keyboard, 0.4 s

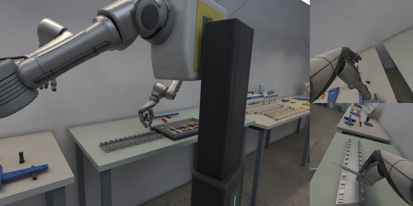R -37 335 1075, 16 96 -22, -97 10 -23, 0, tips 17 40 135, 17 62 136, 7 48 73, -10 45 65. L -437 86 788, 0 100 0, 77 0 -64, 104, tips 9 10 133, 25 -112 135, 6 -113 135, -11 -113 131. Base. Camera 1261, 0 18 98, 100 -2 0

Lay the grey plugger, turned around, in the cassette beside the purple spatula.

R> d54 r1 w32 e23 thumb 0 2 0 ring 0 0 -1
